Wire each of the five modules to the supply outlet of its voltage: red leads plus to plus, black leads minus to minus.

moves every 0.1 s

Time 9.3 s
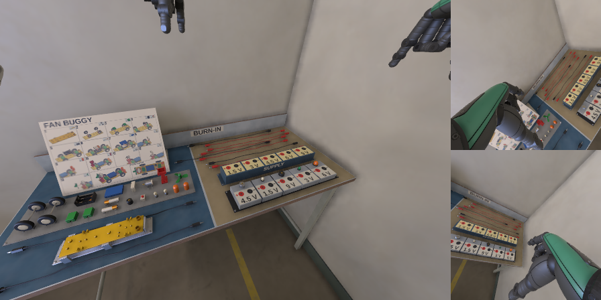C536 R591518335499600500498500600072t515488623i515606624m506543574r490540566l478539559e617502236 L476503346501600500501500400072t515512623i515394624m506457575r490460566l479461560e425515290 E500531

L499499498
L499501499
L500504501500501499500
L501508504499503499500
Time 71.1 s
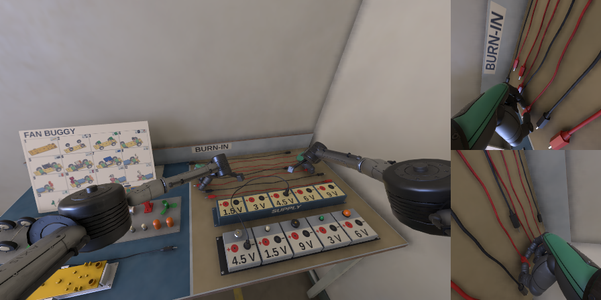C536 R598639395558581505476511597002t517534606i518557608m507544566r490541559l478541553e583560294 L471640368447583482516489402001t517466606i518443608m506456565r490459558l479460553e442574293 E500531

R498502498508498483500r500501499 L501500500502501517500i501505498r500498499
R498502499509499483500i501495498m500500499r500501499l500500499e500504499 L501500500503501517500t501495498l500499499
R498503500510499483500t501505497m500500498r500501498l500501499 L502500501504501517500t501494497i501506497m500500499r500499499
R498503500510499485500t501506497i501494497e499516496 L502501501505501516500t501497498i501504498r499499499
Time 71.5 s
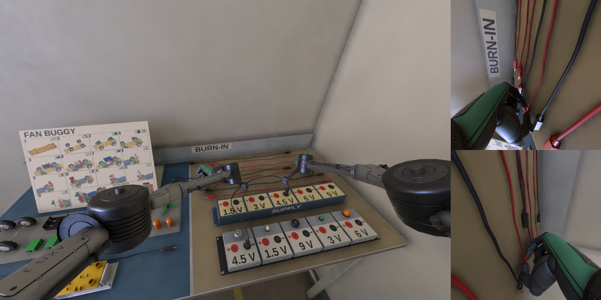C536 R599639396575564516476503597002t517534606i519557608m507545564r490542557l478542552e584560294 L471640368429569486516497401002t517466606i518443608m506455564r490458557l478458552e453575292 E500531

R498502500507499490500t501507497i501493497r500501499l500500499 L501500500504500510500t501496498i501505498
Ri501493496 L501500500502500504500t501495498
Rt502508496 Li501506497l500500499
Lt501497498i501504498
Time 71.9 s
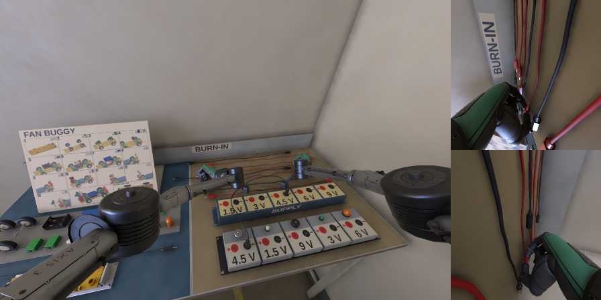C536 R598639395578559519476500597002t517534606i518557608m507545563r490543556l478541551e584562293 L471639368425565488516500401002t517466606i519443608m506455563r490457556l478458551e458575291 E500531

Rt502510495i502491495l501500500 Lt501496498m500500501r500500501l501500500
R499499500t503516491i503486491m500500501r500500501l501500501 L500499500t501492496i501508496l501501501
R499497500i503485491 L500497501t502489495i502510494
R498494500t503518490i503484490 L501494501i502510494r500500499
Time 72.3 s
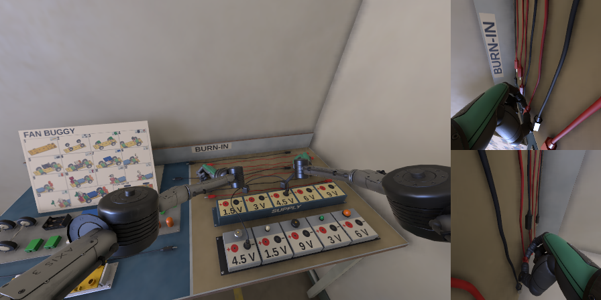C536 R598638395578559519476500597001t517534606i519557608m507545564r490543557l478541552e584562293 L471639368425565488516500401001t518466606i519443608m506455564r490457557l478459552e457575291 E500531

R499490500t502517491 L502490500i501511494m500500499l500499499
R498486499t502513493i502488493m500500499r500500499l500500499 L503486499t501489494
R497484499t502511494i502489494 L503485499r500499499
R497488500 L502489500
